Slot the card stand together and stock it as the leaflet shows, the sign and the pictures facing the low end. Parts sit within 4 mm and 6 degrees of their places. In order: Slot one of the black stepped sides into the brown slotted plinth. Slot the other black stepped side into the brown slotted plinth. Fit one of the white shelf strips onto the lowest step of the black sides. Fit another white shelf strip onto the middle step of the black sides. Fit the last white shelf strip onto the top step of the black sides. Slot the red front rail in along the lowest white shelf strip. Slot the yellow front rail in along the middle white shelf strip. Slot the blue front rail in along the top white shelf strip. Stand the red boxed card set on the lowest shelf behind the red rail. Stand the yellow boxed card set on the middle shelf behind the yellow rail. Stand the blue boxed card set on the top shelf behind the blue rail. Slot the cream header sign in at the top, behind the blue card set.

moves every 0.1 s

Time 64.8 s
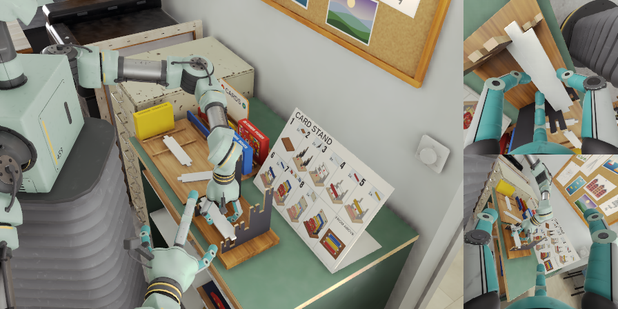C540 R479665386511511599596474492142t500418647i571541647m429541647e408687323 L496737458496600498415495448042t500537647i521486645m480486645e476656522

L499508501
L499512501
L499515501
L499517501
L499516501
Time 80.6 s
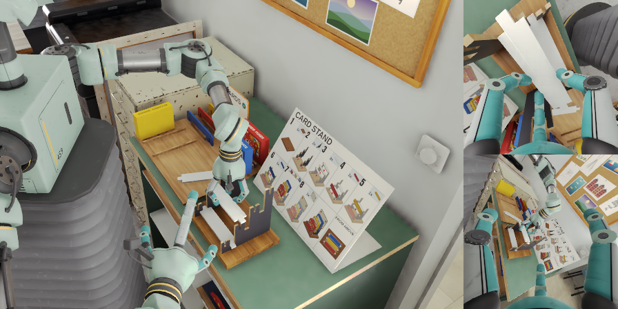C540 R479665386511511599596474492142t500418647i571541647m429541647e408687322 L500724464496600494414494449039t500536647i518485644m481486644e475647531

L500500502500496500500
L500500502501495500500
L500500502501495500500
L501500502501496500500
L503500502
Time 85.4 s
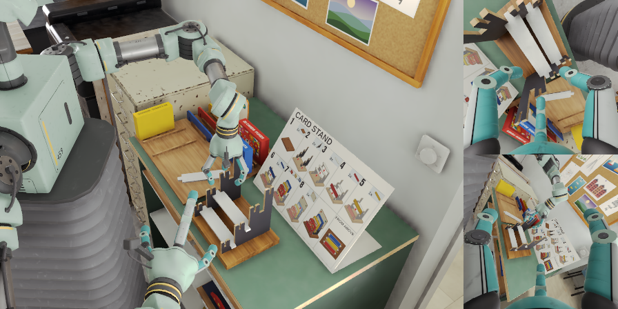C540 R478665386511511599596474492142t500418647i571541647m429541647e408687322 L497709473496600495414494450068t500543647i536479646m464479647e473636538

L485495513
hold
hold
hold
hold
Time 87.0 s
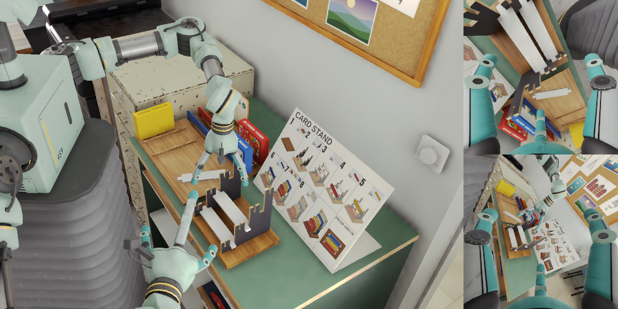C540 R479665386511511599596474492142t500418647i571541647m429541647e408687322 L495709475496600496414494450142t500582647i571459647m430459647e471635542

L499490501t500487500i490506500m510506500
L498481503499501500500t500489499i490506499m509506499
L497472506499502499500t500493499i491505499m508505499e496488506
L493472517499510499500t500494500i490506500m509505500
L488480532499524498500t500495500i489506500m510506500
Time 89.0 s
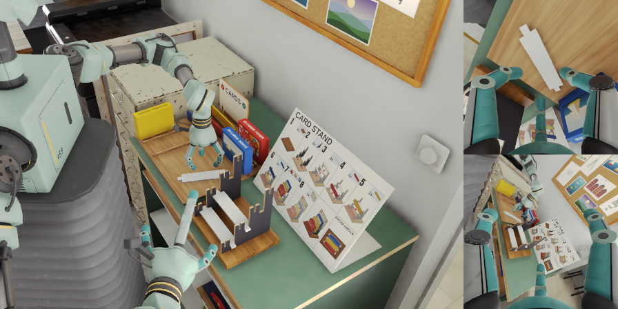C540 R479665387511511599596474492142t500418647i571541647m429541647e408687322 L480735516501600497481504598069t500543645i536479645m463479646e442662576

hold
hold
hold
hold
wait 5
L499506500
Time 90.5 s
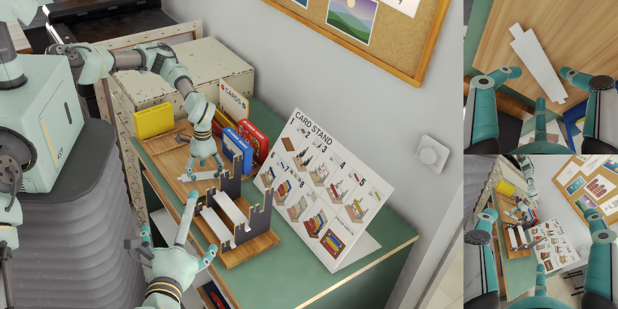C540 R479665387511511599596474492142t500418647i571541647m429541647e408687322 L480747516500600496483504598070t500543645i537478645m463479646e441670575

L499516500
hold
hold
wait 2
L499502501t500495494i496503494m504502494
L499505501
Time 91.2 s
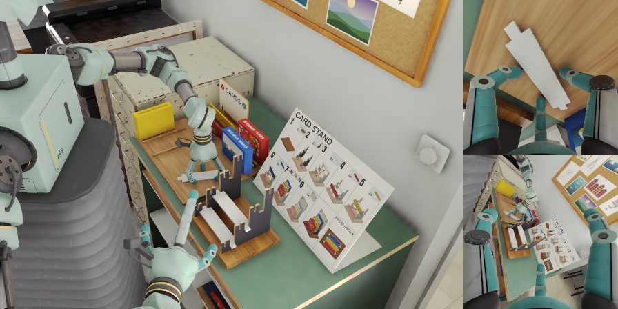C540 R479665387511511599596474492142t500418647i571541647m429541647e408687322 L480750516501600496483504598067t500542644i536479644m464479645e441672574

L499508500t500495494i496502494m504502494
L499508500t500496495i496502494m504502494
L499507500i496502494m504502494
L498507500i496502494m504502494
Lt500498499i496502497m504503497
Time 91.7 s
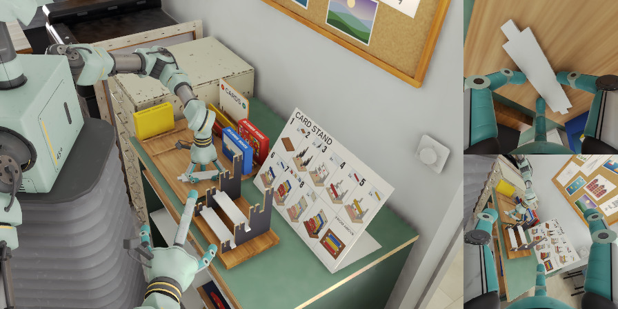C540 R478665387511511599596474492142t500418647i571541647m429541647e408687322 L480753516501600497483503598052t500535635i529483634m471483634e441674573

Li496503498m504503498
Lt500502504i500500499m504503499
Lt500501504i500500499m499500499
Lt500496501i498502499m502502499
Lt500493499i496503498m503503498
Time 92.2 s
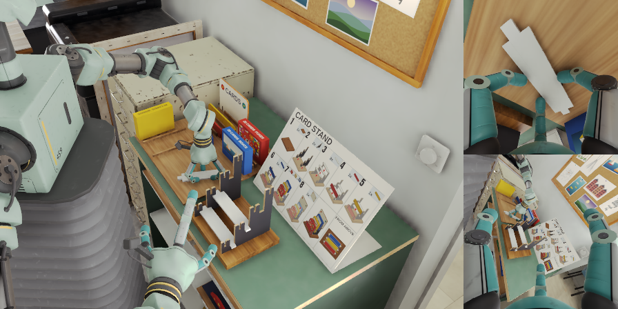C540 R478665386511511599596474492142t500418647i571541647m429541647e408687322 L480753516501600498483503598050t500537636i527484632m474484633e441674573

hold
Lt500493497i495504498m505503498
L498499499t500494498m504504498
L498495499i497504499
L498489499
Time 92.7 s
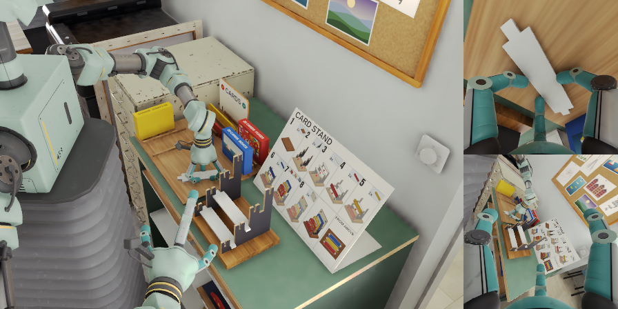C540 R479665387511511599596474492142t500418647i571541647m429541647e408687322 L480753516501600497483503598045t500535634i523484632m477484632e441674573

L499486500
L499483501
L499484501
L499488500
L499493500
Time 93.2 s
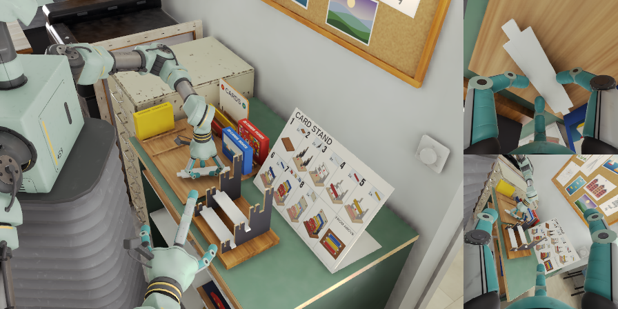C540 R479665387511511599596474492142t500418647i571541647m429541647e408687322 L480748516501600496483504598044t500535635i523485632m477485632e441671574

hold
hold
hold
L499489500500498500500
L499477498500496500500
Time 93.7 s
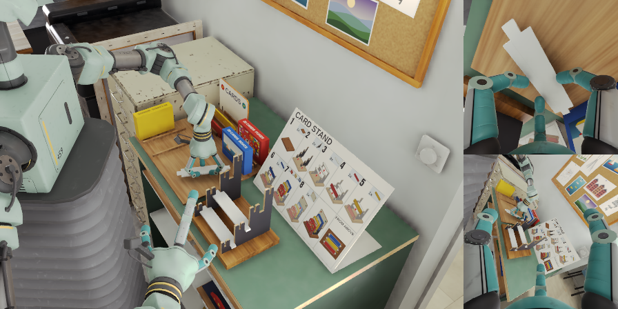C540 R479665387511511599596474492142t500418647i571541647m429541647e408687322 L480746516501600496482504598044t500535635i523485632m477485632e441670575

L498461493500487501500
L497451488500477502500
L496446481500467502500
L496446475500462503500
L498449468500460503500
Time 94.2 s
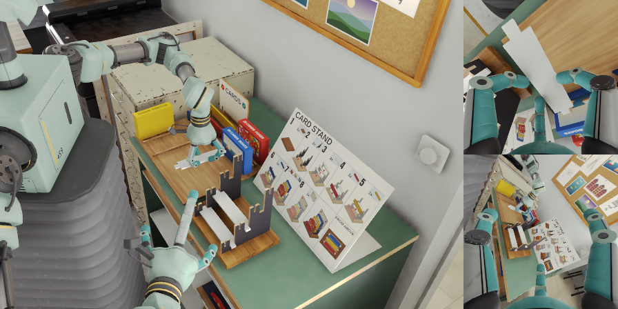C540 R479665387511511599596474492142t500418647i571541647m429541647e408687322 L479726509500600496447503585044t500535635i523485632m477485632e446660574

L500451464500459504500
L503454461501458504500
L506456459501458504500
L511459458501458503500
L515462457501458503500
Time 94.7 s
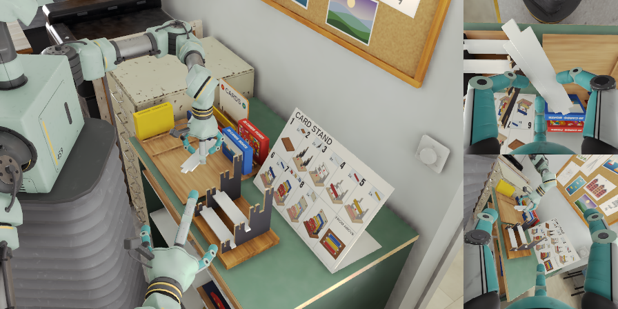C540 R479665387511511599596474492142t500418647i571541647m429541647e408687322 L482709493497600496409499541044t500535635i523485632m477485632e459646563

L521465457501458503500
L526468458501458503500
L532472460501459503500
L537475462501459503500
L543481466501459503500e519481452
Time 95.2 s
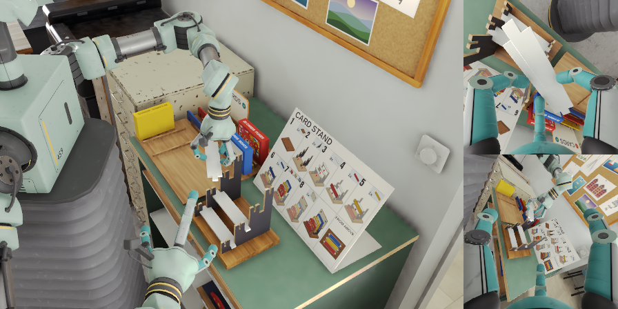C540 R479665386511511599596474492142t500418647i571541647m429541647e408687322 L494697476495600496401494484044t500535635i523485632m477485632e469632545

L548488471501460503500e517489453
L547504478501467502500e516503456
L541521485501477501500e514518463
L527536492501487500500
L514542498
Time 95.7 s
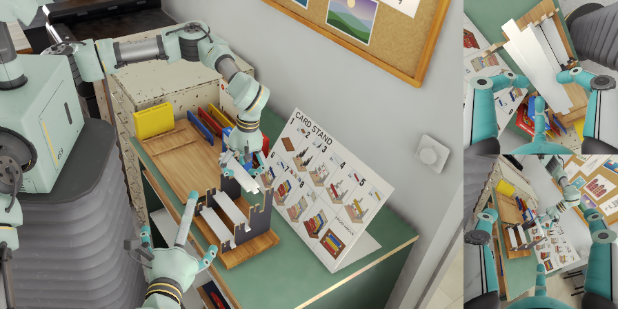C540 R479665386511511599596474492142t500418647i571541647m429541647e408687322 L511703468493600496415492449044t500535635i523485632m477485632e475633529

L504538501
L499528502
L498516501
hold
hold
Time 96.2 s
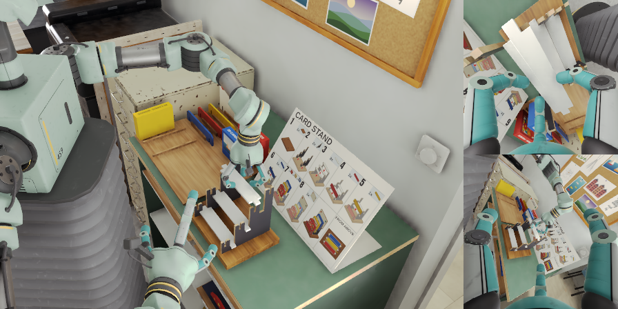C540 R479665386511511599596474492142t500418647i571541647m429541647e408687322 L512712468494600496415492448044t500535635i523485631m477485631e476640528

hold
hold
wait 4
L499500502500498500500
L500502503499496500500
L502503504499494500500
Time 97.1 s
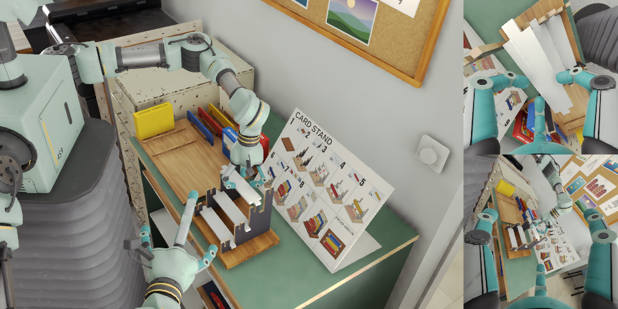C540 R479665386511511599596474492142t500418647i571541647m429541647e408687322 L512713468494600495416492446044t500535635i523485631m477485631e476640528

L503502505499494500500
L504501505
L504501504
L505500503500499500500
L505499502
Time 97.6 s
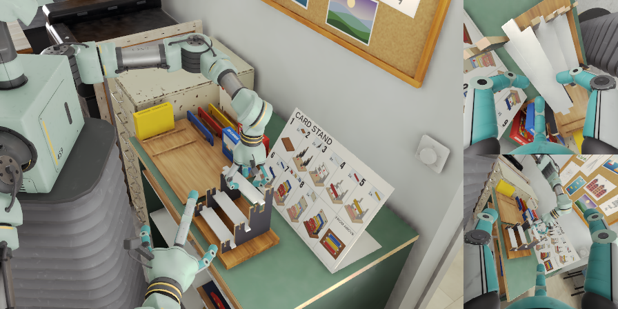C540 R479665386511511599596474492142t500418647i571541647m429541647e408687322 L514714469494600494419492442044t500535635i523485631m477485631e476641528

L505498503500502500500
L504499504500504500500
L503499504500505500500
L502500504500505500500
L501501503500504500500
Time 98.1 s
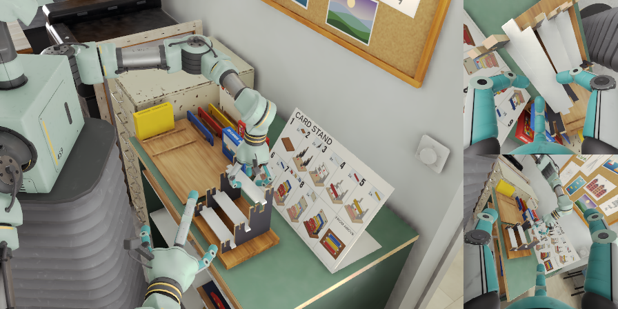C540 R479665386511511599596474492142t500418647i571541647m429541647e408687322 L516714470493600495416491447044t500535635i523485631m478485631e476642528

L500502503
L499503502
L499505502
L498508501
L498512501
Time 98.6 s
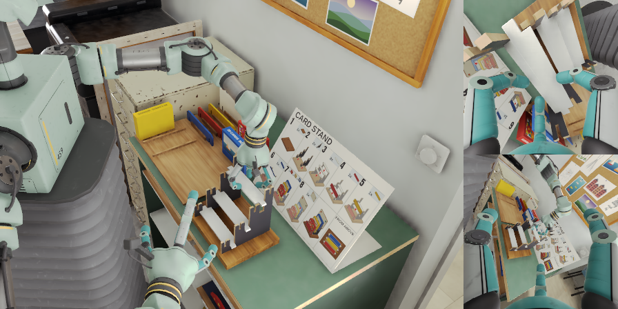C540 R479665386511511599596474492142t500418647i571541647m429541647e408687322 L516717471493600495415491448044t500535635i523485632m478485631e476644527

L499515501
L499517501
L499516501
L499513501
L499508501
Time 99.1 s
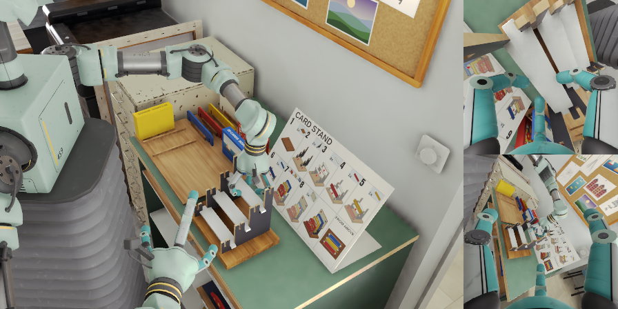C540 R479665386511511599596474492142t500418647i571541647m429541647e408687322 L516723470493600495415491448044t500535635i523485631m478485631e476648527

L498505501
hold
hold
hold
L499499501i500502501m500502501
L499498501t500499505i505499507m495499507
